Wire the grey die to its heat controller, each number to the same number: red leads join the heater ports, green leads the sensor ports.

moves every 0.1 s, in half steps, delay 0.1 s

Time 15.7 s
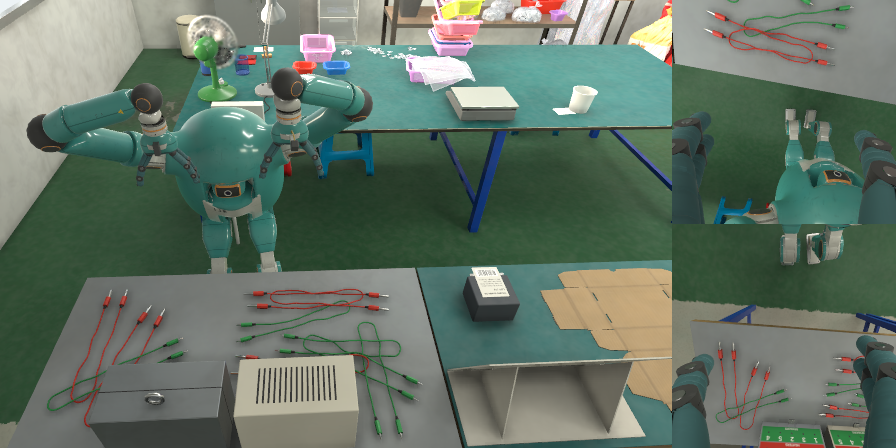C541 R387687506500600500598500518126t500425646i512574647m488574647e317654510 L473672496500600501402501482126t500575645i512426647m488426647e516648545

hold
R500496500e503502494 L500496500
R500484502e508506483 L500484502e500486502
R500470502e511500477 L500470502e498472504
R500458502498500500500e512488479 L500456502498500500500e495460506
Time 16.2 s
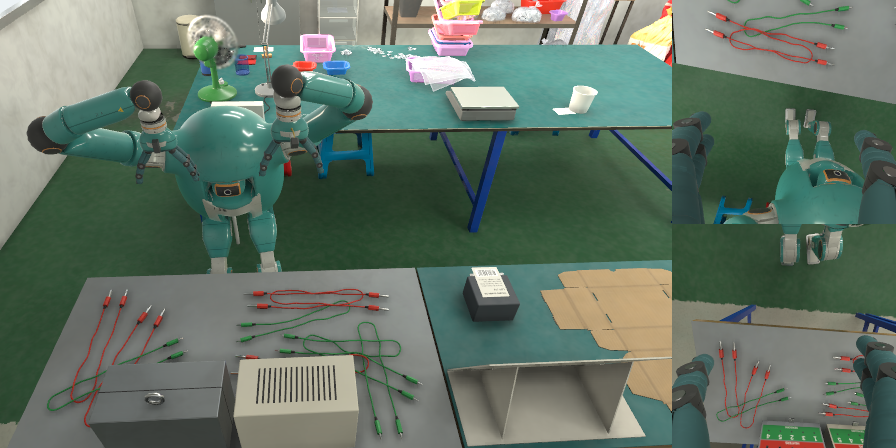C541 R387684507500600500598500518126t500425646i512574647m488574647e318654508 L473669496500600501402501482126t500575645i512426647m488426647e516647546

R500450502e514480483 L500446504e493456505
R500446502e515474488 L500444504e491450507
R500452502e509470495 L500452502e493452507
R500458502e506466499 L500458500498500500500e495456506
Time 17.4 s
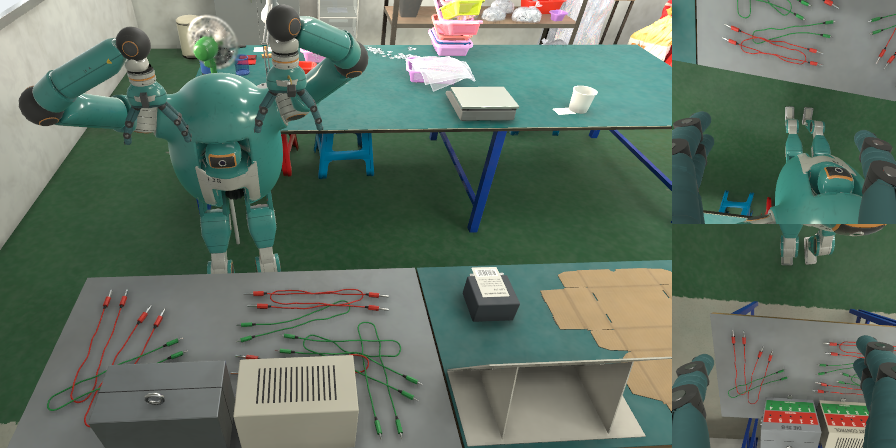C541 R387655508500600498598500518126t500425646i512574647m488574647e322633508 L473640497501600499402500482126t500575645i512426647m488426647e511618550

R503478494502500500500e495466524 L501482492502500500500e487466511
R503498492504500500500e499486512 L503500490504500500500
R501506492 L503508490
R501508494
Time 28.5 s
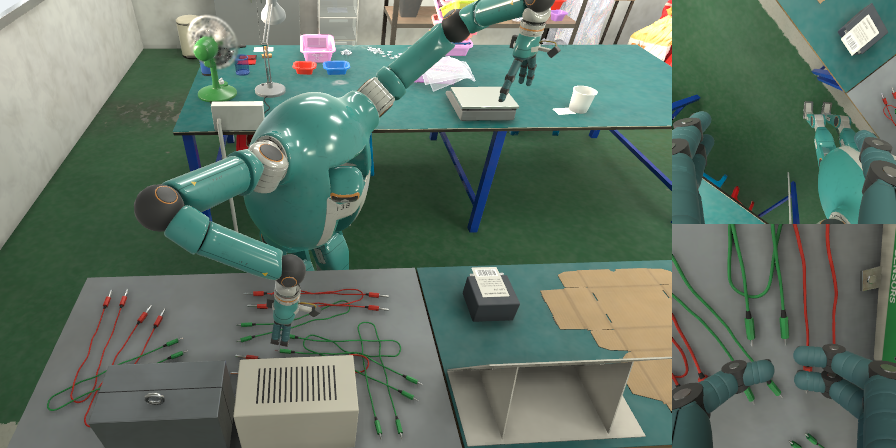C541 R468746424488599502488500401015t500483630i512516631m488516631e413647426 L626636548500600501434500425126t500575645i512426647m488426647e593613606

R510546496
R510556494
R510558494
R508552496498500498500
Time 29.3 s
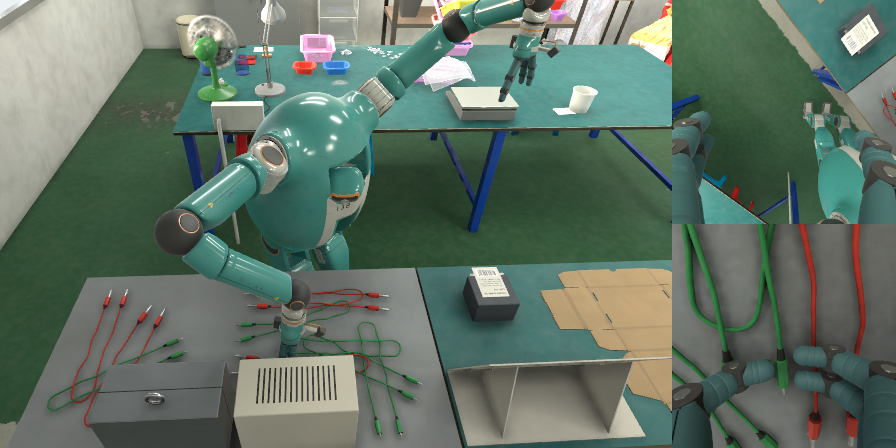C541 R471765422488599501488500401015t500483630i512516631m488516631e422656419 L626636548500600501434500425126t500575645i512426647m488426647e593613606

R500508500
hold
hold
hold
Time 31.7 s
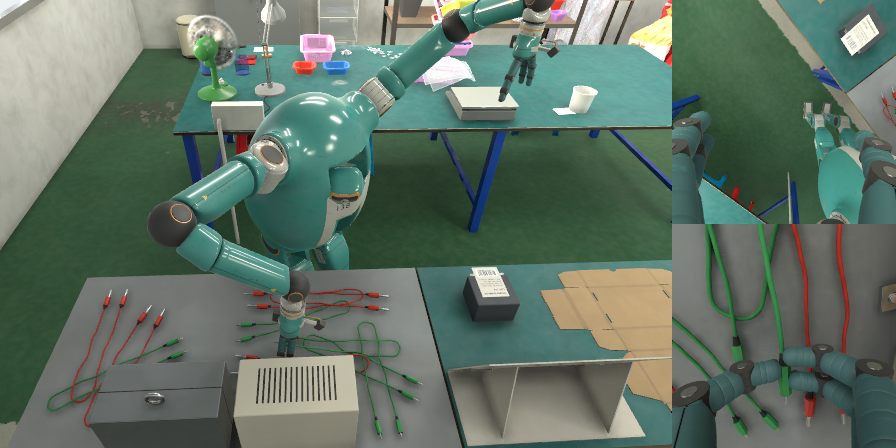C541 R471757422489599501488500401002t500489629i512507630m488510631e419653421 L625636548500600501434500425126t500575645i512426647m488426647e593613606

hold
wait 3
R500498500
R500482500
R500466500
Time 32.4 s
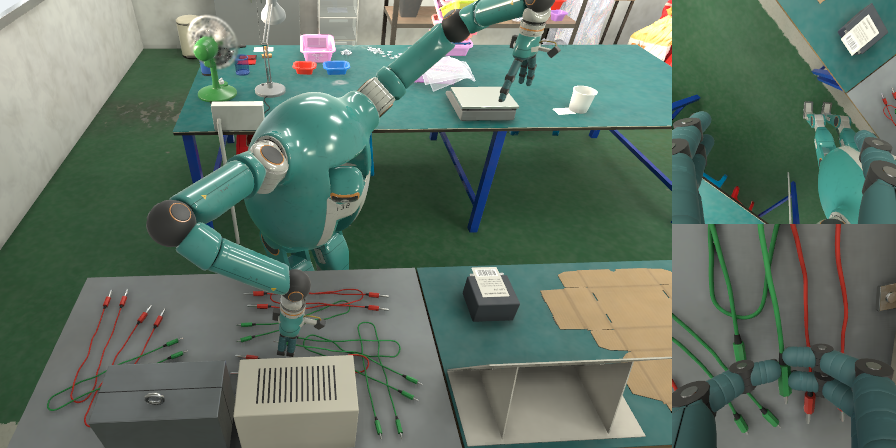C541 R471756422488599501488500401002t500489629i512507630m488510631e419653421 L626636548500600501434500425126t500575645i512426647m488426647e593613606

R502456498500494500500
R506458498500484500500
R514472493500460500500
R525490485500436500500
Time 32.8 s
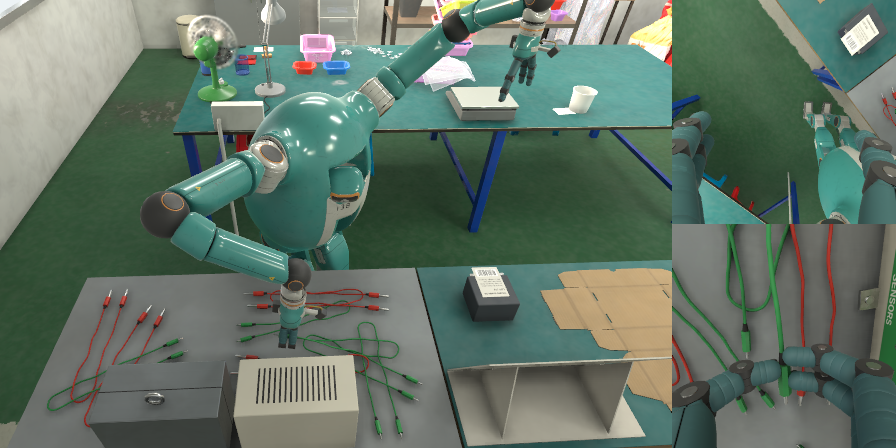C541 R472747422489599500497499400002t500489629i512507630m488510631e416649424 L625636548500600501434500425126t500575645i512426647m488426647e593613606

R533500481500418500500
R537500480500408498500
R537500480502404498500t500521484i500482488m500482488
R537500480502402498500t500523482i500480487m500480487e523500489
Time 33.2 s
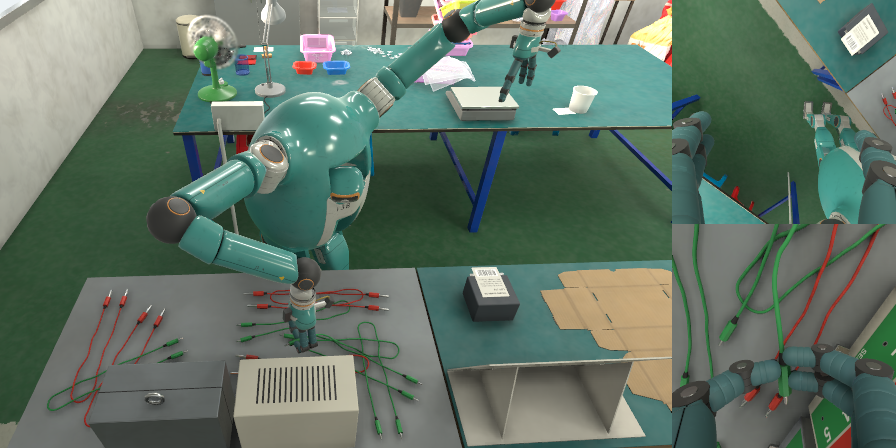C541 R478747418491599495549500413002t500489629i512507630m488510631e420650422 L626636548500600501434500425126t500575645i512426647m488426647e593613606

R535500480500404498500t500525479i500479485m500478485
R537500480500404498500
R533506479502414500500i500478485
R527514479502428500500
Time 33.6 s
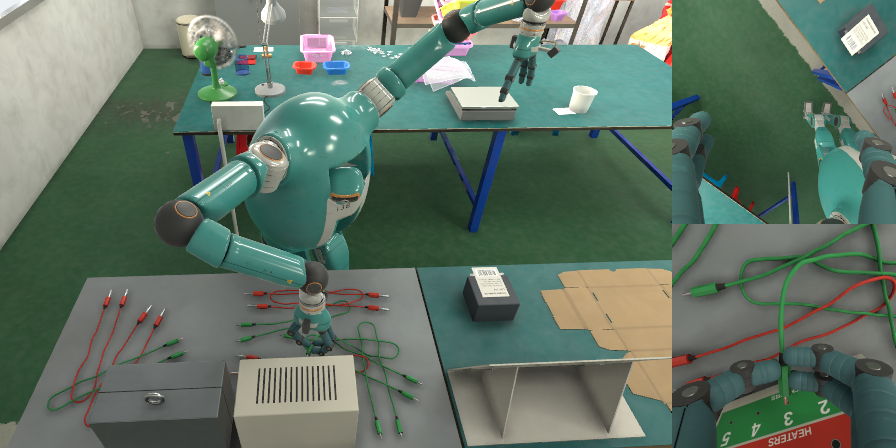C541 R487747413498600492597500475002t500489630i512507631m488510631e424651420 L626636548500600501434500425126t500575645i512426647m488426647e593613606

R517532481500454500500
R509546482500478500500t500524479i500479485m500479485
R503542486500492500500t500521483i500481488m500481488
R500526490t500519486i500483490m500483490
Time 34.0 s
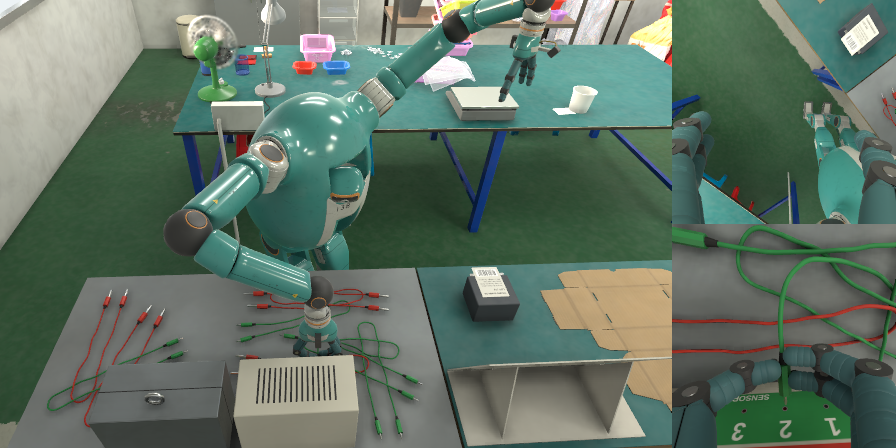C541 R490753409500600493600500504002t500489630i512507631m488510631e428655417 L626636548500600501434500425126t500575645i512426647m488426647e593613606

hold
R500502500i500483489
hold
hold
R500500492
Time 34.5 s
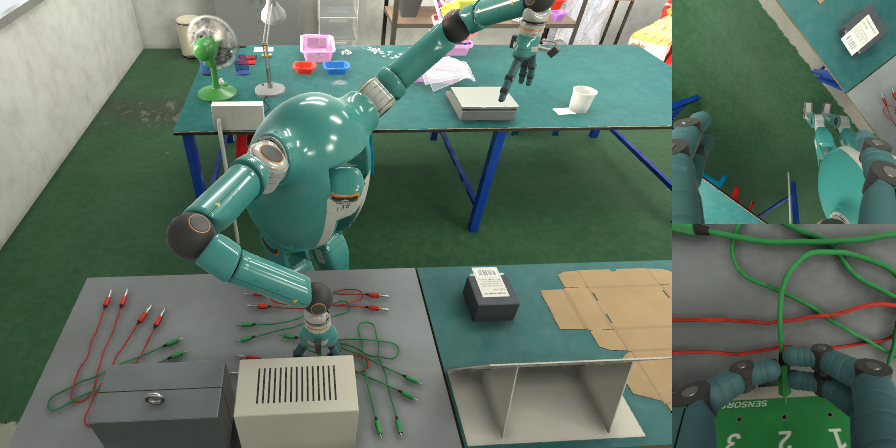C541 R490757408500600492600500505002t500489630i512507631m488510631e429656417 L626636548500600501434500425126t500575645i512426647m488426647e593613606

R499502482
R499502476
R499502474
R501498478
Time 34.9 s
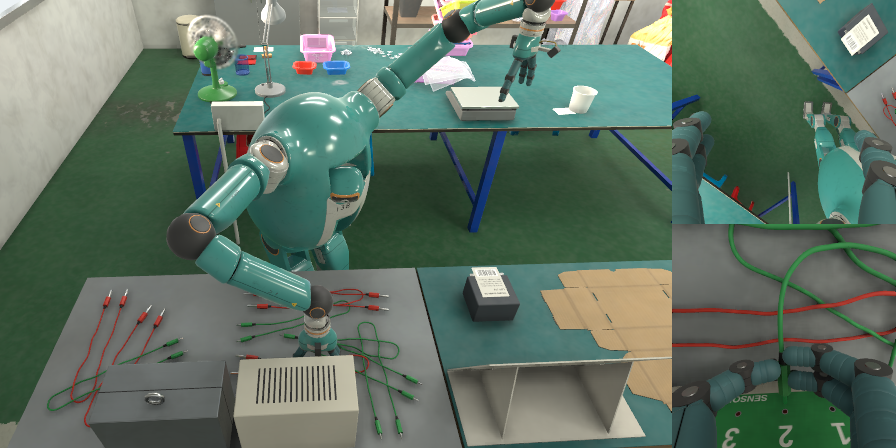C541 R490757406500600492600500505002t500489630i512507631m488510631e429657416 L626636548500600501434500425126t500575645i512426647m488426647e593613606

R501496484
R501496488
R501496484t500521483i500482488m500482488
R501496476t500523481i500480486m500480486
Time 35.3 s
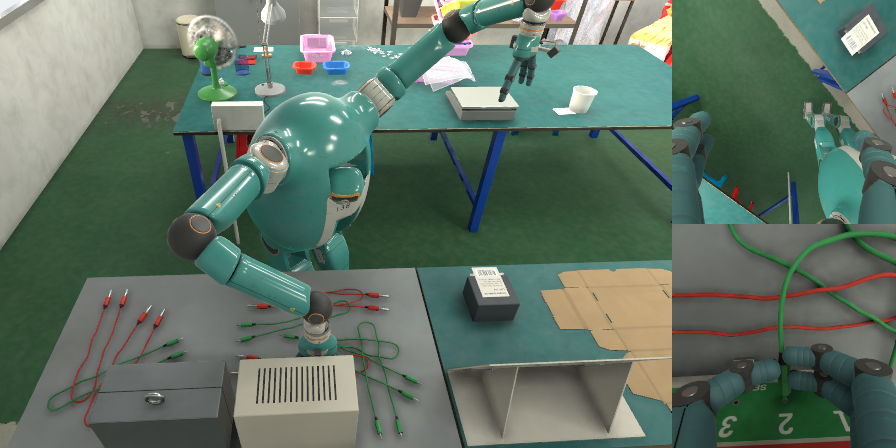C541 R490757402500600493600500505002t500489630i512507631m488510631e430657416 L626636548500600501434500425126t500575645i512426647m488426647e593613606

R501496472t500525479i500479485m500479485
R501496468t500526478i500478484m500478484
R501496466t500526477
hold
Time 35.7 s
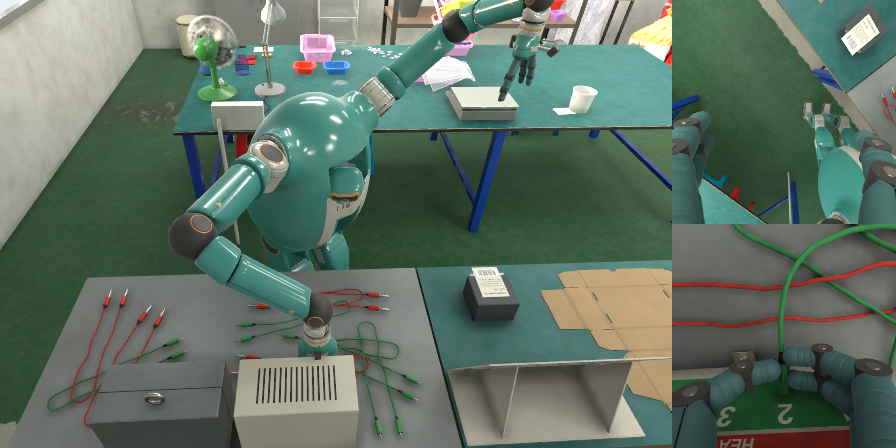C541 R490757399500600493600500505002t500489630i512507631m488510632e430657416 L625636549500600500434500425126t500575645i512426647m488426647e593613606

R501496474
R501496480
R503498488
R502498496
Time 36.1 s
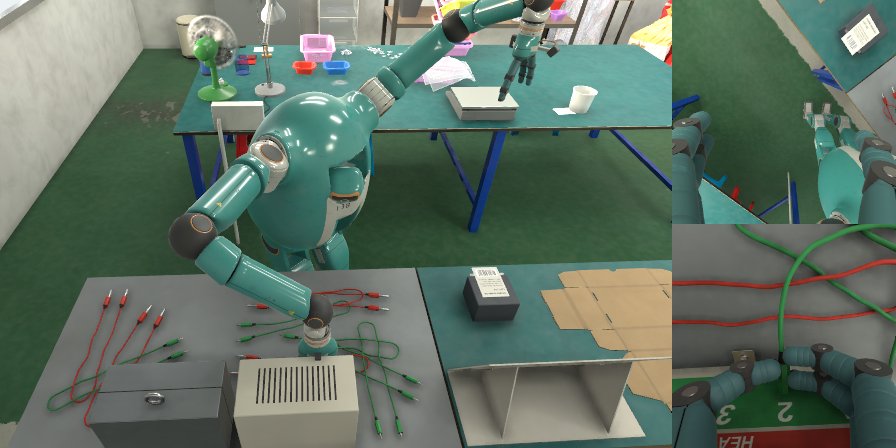C541 R490756399500600494600500505002t500489630i512507631m488510632e430657416 L625636549500600500434500425126t500575645i512426647m488426647e593613606

R500500502
R500500504
hold
Rt500524480i500479486m500479485
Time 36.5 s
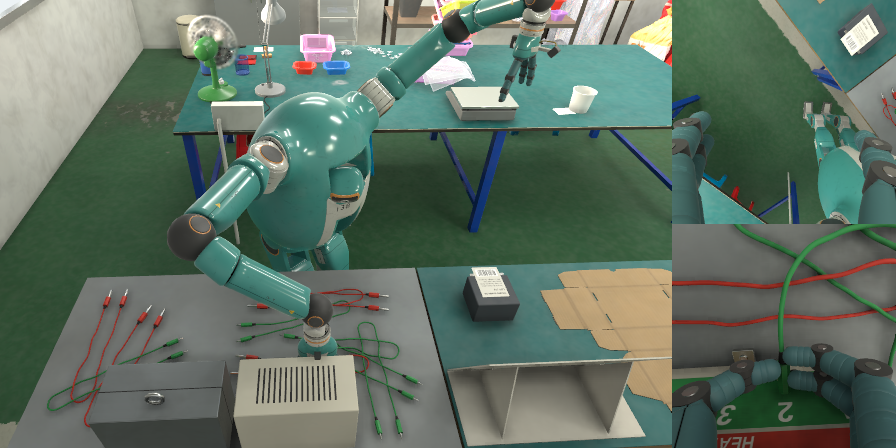C541 R490756399500600492600500505002t500489630i512507631m488510632e430657416 L626636548500600501434500425126t500575645i512426647m488426647e593613606

Rt500526477i500477484m500477483
Ri500478484
R500498502t500520484i500484489m500483488
Rt500506494i500497496m500496495
Rt500495499i500507499m500505498
Rt500494500i500509500m500506499
Rt500494500i500509501m500507500
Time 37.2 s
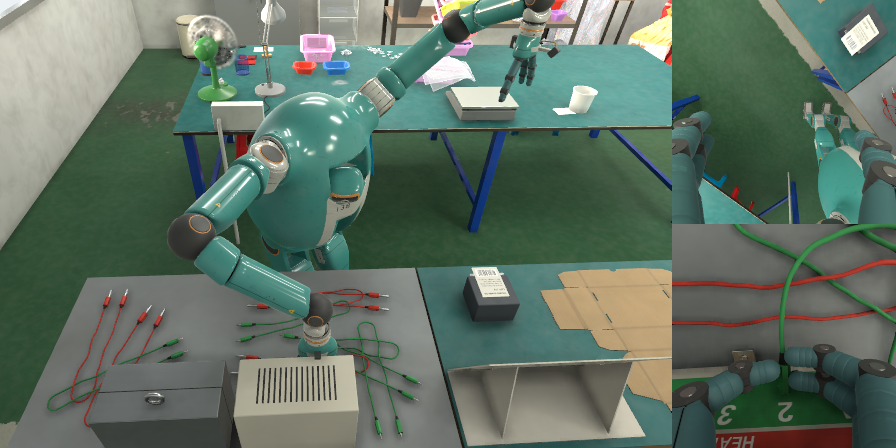C541 R490756399500600493600500505006t500487629i512510630m488512630e429657416 L626636548500600501434500425126t500575645i512426647m488426647e593613606

Ri500505501m500504501
Rt500499500i500501500m500501500
hold
R500498498
R500494498
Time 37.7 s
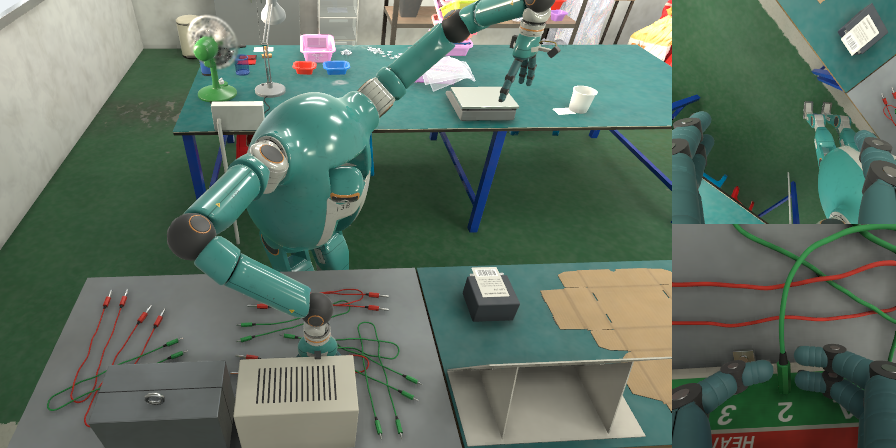C541 R490756400500600492600500505016t500483630i512516631m488516631e429657416 L626636548500600501434500425126t500575645i512426647m488426647e593613606

R500484498
R500472502
R499458516
R501450528500498500500e483470511
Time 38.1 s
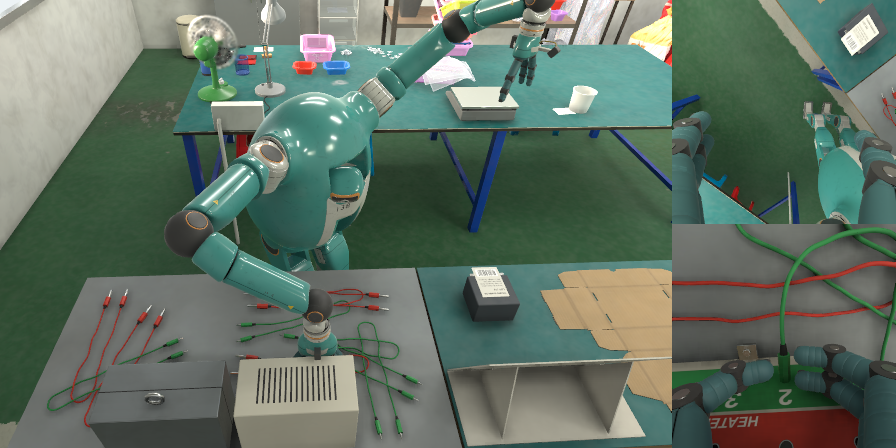C541 R490753399500600492600500505016t500483630i512516631m488516631e428655417 L626636548500600501434500425126t500575645i512426647m488426647e593613606

R509458532500494500500
R525472531500486500500
R553492530500470502500
R585502528498456500500
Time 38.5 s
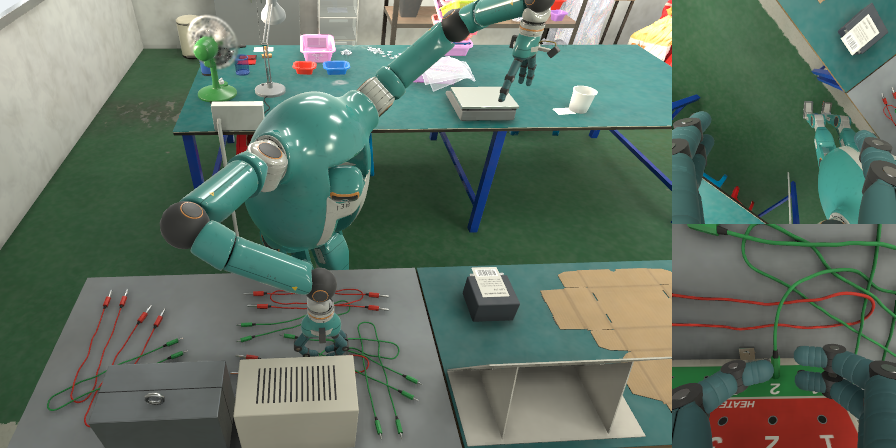C541 R492744406501600492600500510016t500483630i512516631m488516631e427651418 L625636549500600501434500425126t500575645i512426647m488426647e593612606

R603508525498446500500
R607508519498442500500
R606506495498444498500
R603506469498446498500e585518490
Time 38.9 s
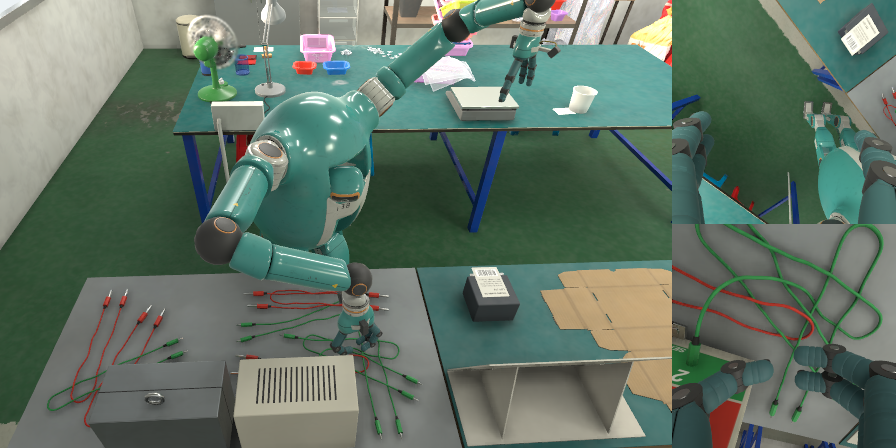C541 R516746411504600492586500551016t500483630i512516631m488516631e444656413 L626636548500600501434501425126t500575645i512426647m488426647e593613606

R598508448498448498500e582518496
R595506436496450498500e578524501
R589502436498456496500e574526505
R572506445498462498500
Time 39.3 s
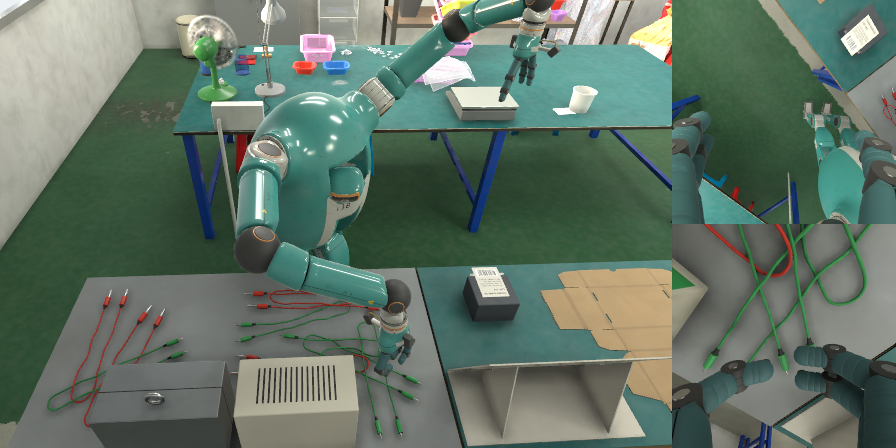C541 R538747399508599493561500580016t500483630i512516631m488516631e462661412 L626636548500600501434501425126t500575645i512426647m488426647e593613606

R548506462498474498500
R525500479498486498500
R508500492
hold
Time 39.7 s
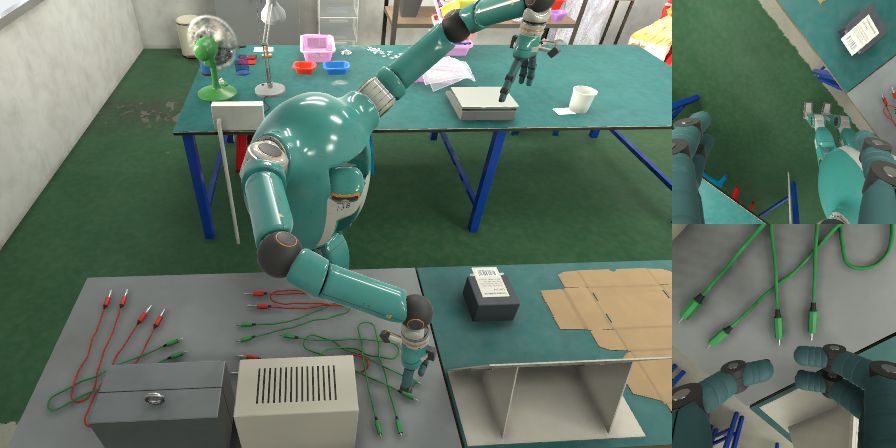C541 R547748392510599495547500588016t500483630i512516631m488516631e473666413 L626636548500600501434501425126t500575645i512426647m488426647e593613606

hold
hold
R496508500
R494520500
R488540501500502500500
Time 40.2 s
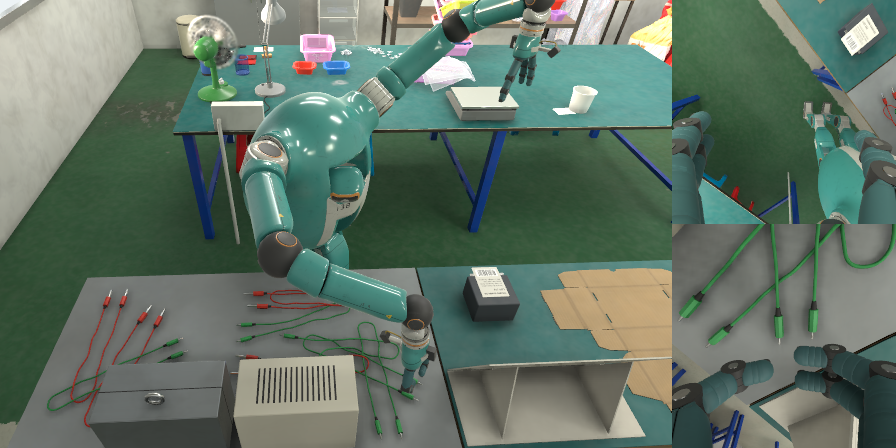C541 R547748392511599494547500588016t500483630i512516631m488516631e473666413 L626636548500600501434500425126t500575645i512426647m488426647e593613606

R482558501500504500500
R482562501500504500500
R486554501
R492542502500502500500e504516502
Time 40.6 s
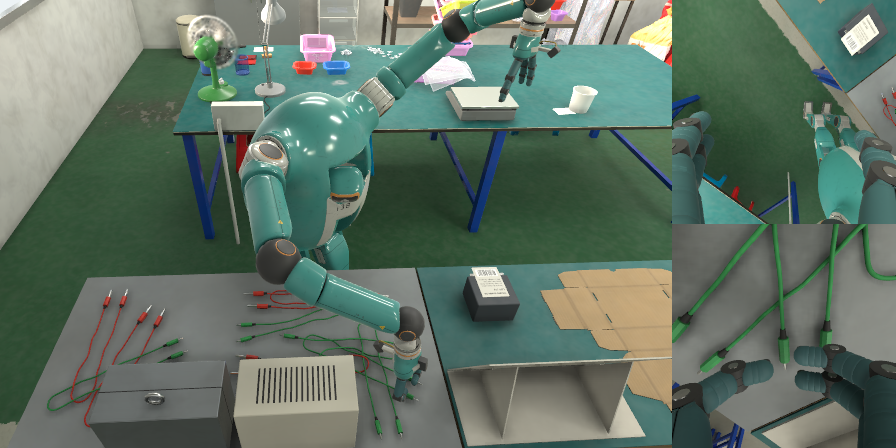C541 R544758392510599494548500588016t500483630i512516631m488516631e472671413 L626636548500600501434500425126t500575645i512426647m488426647e593613606

R496534498
R500520496
R498516498
R500508500
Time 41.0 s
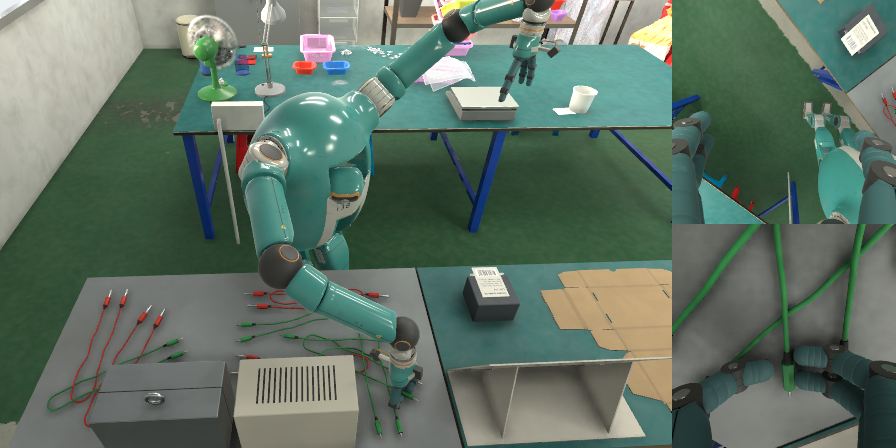C541 R542766392510599494549500587016t500483630i512516631m488516631e473675414 L626636548500600501434500425126t500575645i512426647m488426647e593613606

hold
hold
Ri500501502
Rt500505500i500497501m500496500
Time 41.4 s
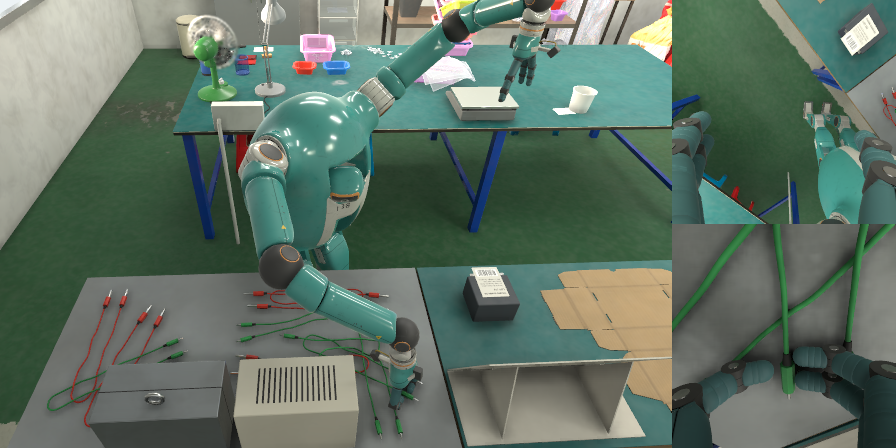C541 R542767392510599494549500587016t500483629i512515629m488516631e473675414 L626636548500600501434500425126t500575645i512426647m488426647e593613606

Ri500496501m500495500
Rm500495500
Rt500503500i500496501m500495500 L500498500
Rt500498500i500496501m500501500
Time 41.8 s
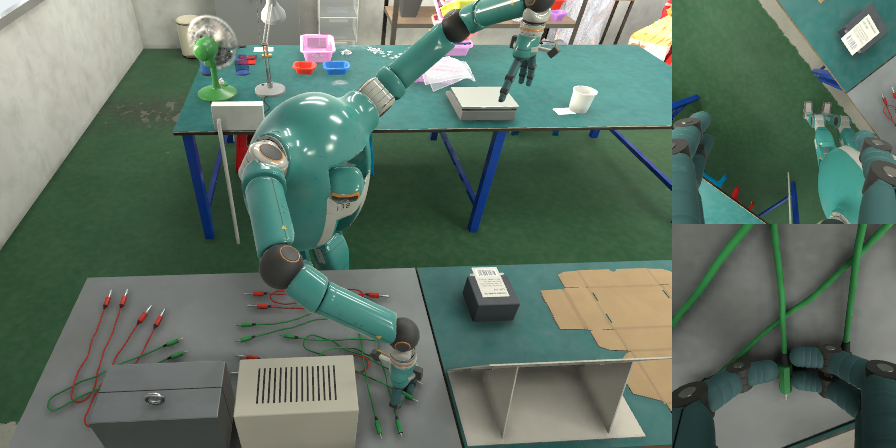C541 R543767392510599494549500587009t500487629i512513629m488513631e473675414 L626637549500600501434500425126t500575645i512426647m488426647e593613606

hold
Rt500504497i500498499m500495497
Rt500515491i500491495m500486493
Rt500523483i500485490m500480488
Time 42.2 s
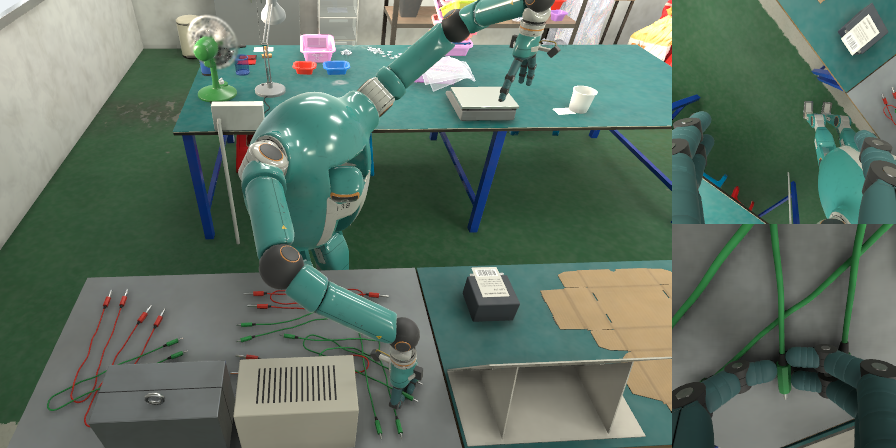C541 R543767392510599494549500587009t500486629i512510630m488513631e473675414 L626636549500600501434500425126t500575645i512426647m488426647e593613606

Rt500523481i500482488m500479486
R498502498t500522482
R498494498t500522482i500482489
R498484500m500478486
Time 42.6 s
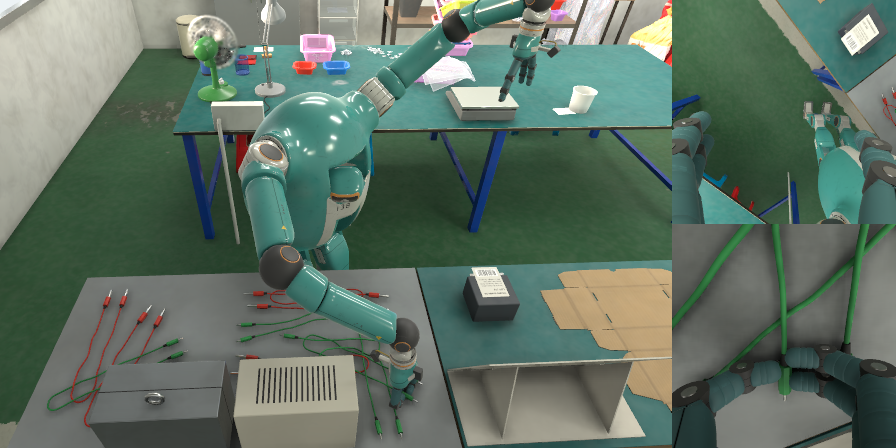C541 R542767392510599494549500587003t500490628i512509628m488511630e473675414 L626636549500600501434500425126t500575645i512426647m488426647e593613606

R500466500t500523481i500481489
R500454500
R500460500
R500476502
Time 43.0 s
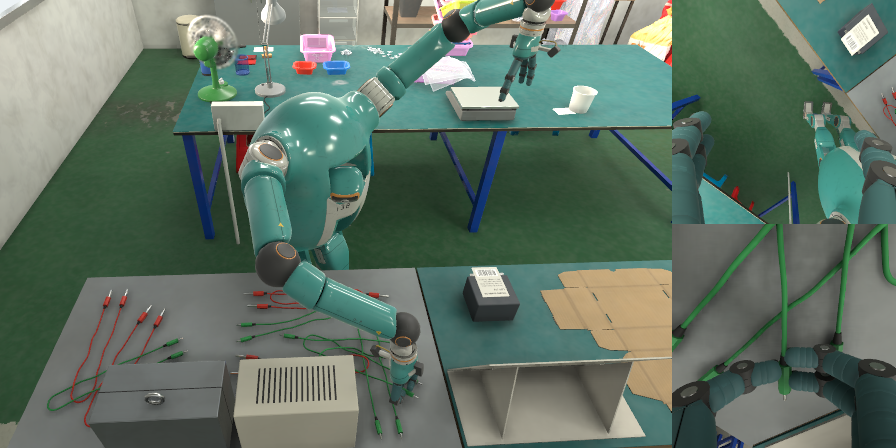C541 R542761392510599494549500587003t500490629i512509629m488510630e471672413 L626636548500600501434500425126t500575645i512426647m488426647e593613606

R500490500
R500496500
hold
hold
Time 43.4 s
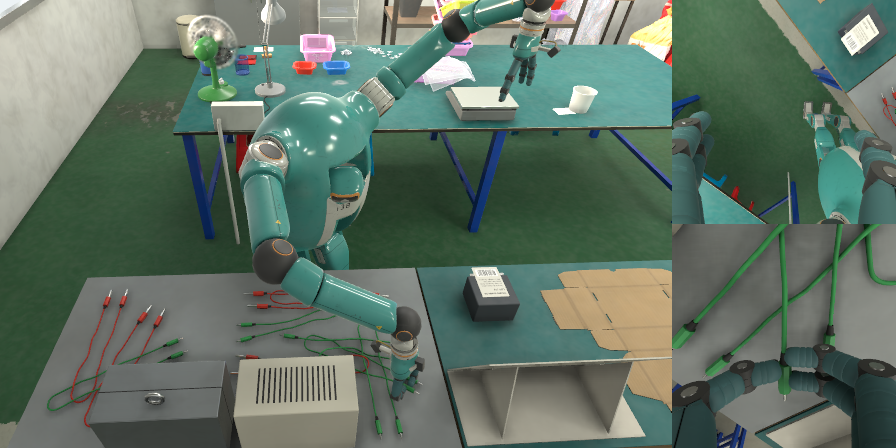C541 R542758392510599494549500587003t500490629i512509629m488510630e470670413 L626636548500600501434500425126t500575645i512426647m488426647e593613606

R500478500
R500458500
R494450504500508500500e486466497
R483458513500520500500e480464497
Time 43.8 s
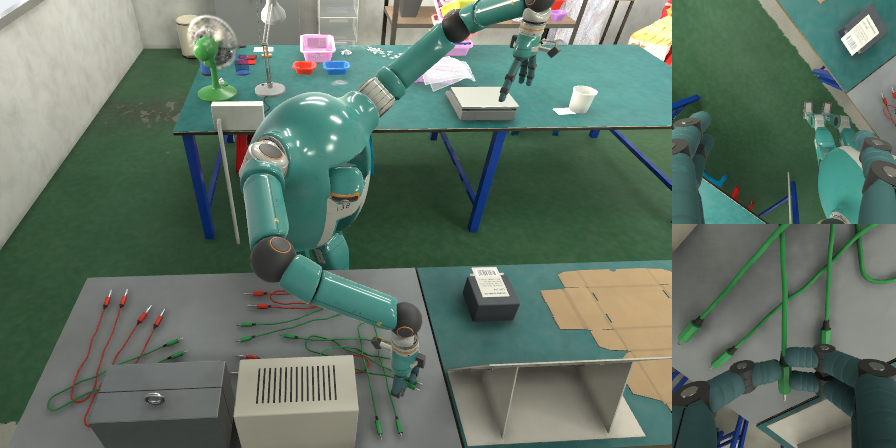C541 R542753392510599494549500587003t500490629i512509629m488510630e469668413 L626636548500600501434500425126t500575645i512426647m488426647e593613606

R465472528500546500500t500524480i500480487m500477485
R446492542502572500500
R434502551502586500500
R430502553502590500500
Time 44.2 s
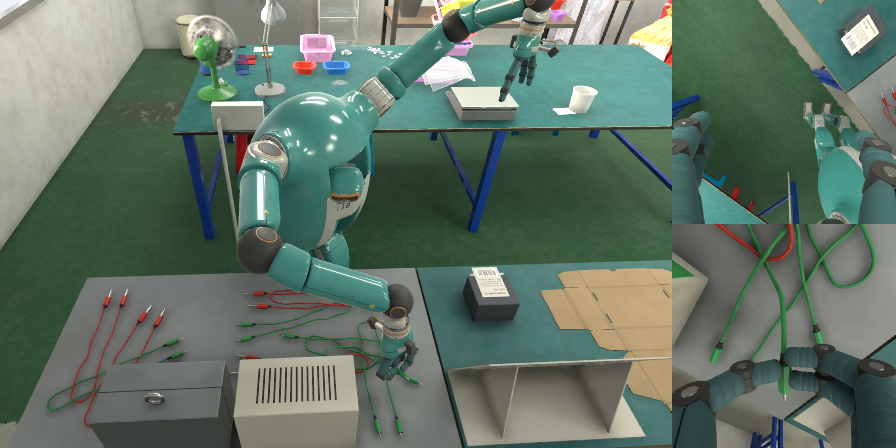C541 R535747398508599491575500566002t500490629i512508629m488510631e462661412 L626636548500600501434500425126t500575645i512426647m488426647e593613606

R418502546502578500500
R404504538502560500500e430478505
R395506523502536500500
R397510510502514500500
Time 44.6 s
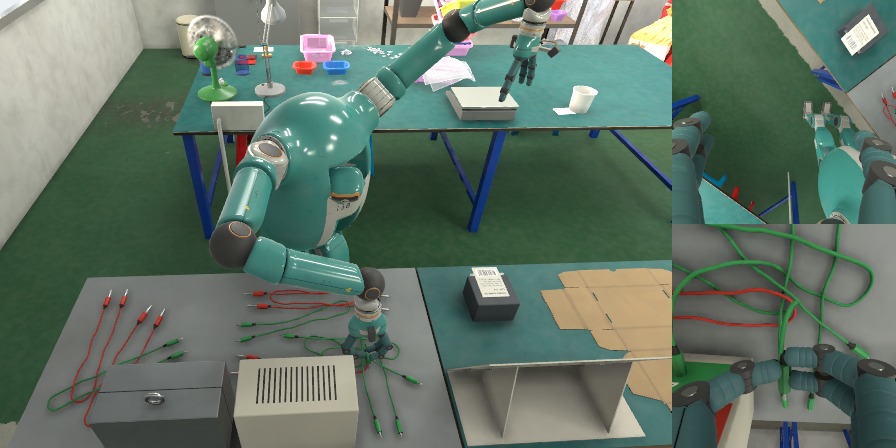C541 R520747407503599488598500520002t500490629i512508629m488510631e448657412 L626636549500600501434500425126t500575645i512426647m488426647e593613606

R430530497
R468548489502500502500
R493546488
R500530490
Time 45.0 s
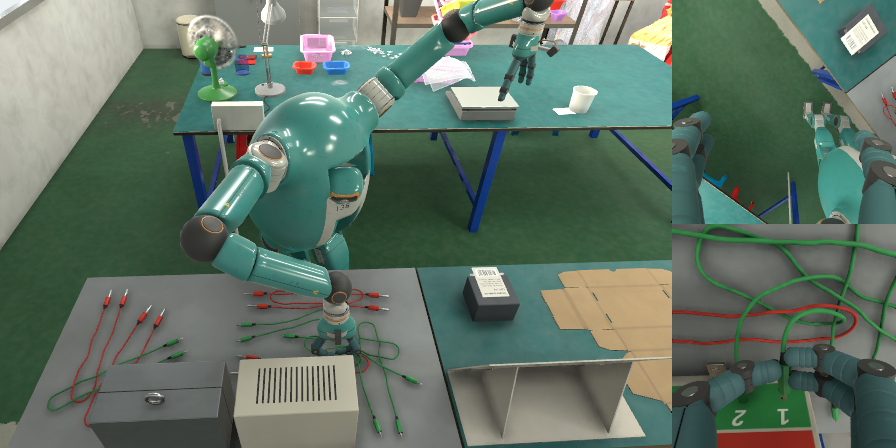C541 R501753408501599489600500509002t500490629i512508629m488510631e437657414 L625636549500600501434500425126t500575645i512426647m488426647e593613606

R500514496
hold
hold
hold
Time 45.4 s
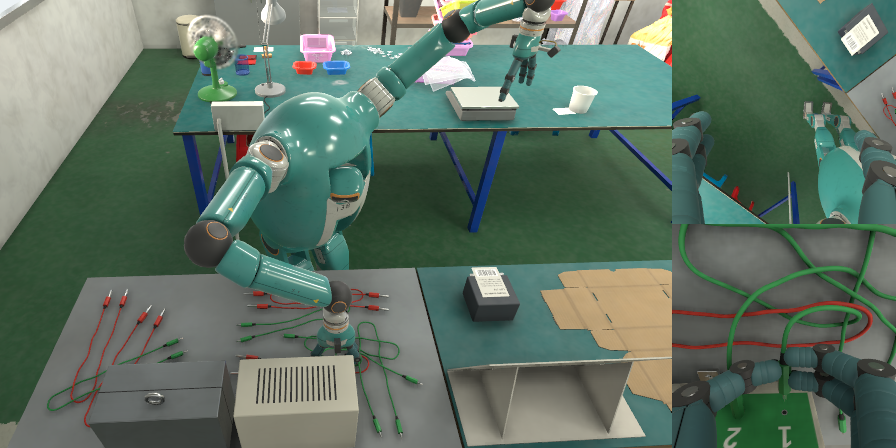C541 R501757407501599489600500509002t500490629i512508629m488510631e438659414 L625636549500600501434500425126t500575645i512426647m488426647e593613606

R500500492
R501500482502500500500
R503500476504500500500
R503500474504500500500
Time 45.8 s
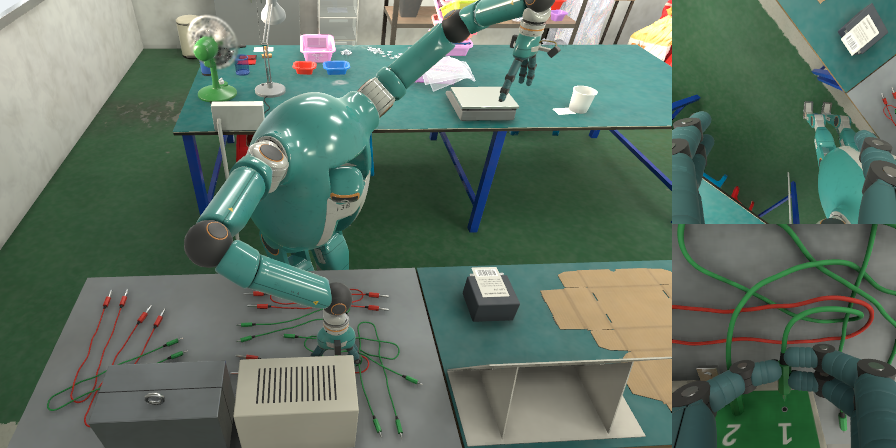C541 R501757406501599489600500509002t500490629i512508629m488510631e438659414 L626636548500600501434500425126t500575645i512426647m488426647e593613606

R503500480
R501500488
R500500490
hold
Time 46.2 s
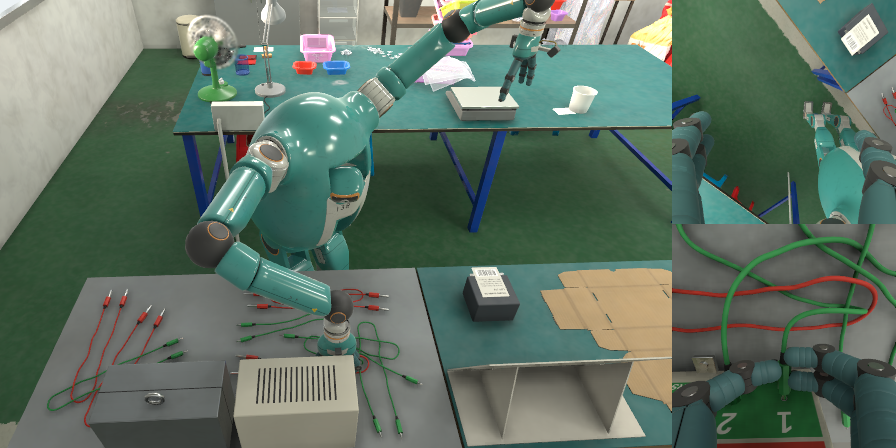C541 R501757402501600492600500509002t500490629i512508630m488510631e439659414 L626636549500600501434500425126t500575645i512426647m488426647e593613606

hold
R502500492
R502500490
R501500482
